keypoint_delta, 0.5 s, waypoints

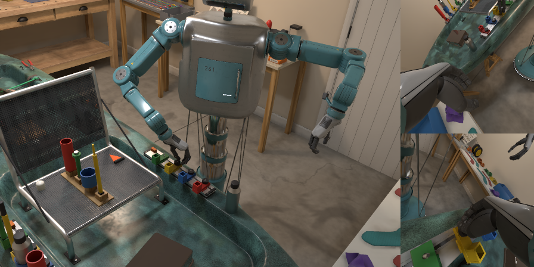R -27 1032 1324, 1 100 0, 98 -1 -22, 7, tips 27 43 121, 24 64 125, 7 66 125. L 521 818 1189, 25 95 19, 76 -31 58, 40, tips 15 -19 124, 24 -74 125, 6 -74 126. Base. Camera 1066, 4 55 83, 100 -6 0

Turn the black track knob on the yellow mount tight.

R495504495500500498492500500t487497504i500491500m500496500 L498500498498501499504498504t500499500i500500500m500501500 B500500500
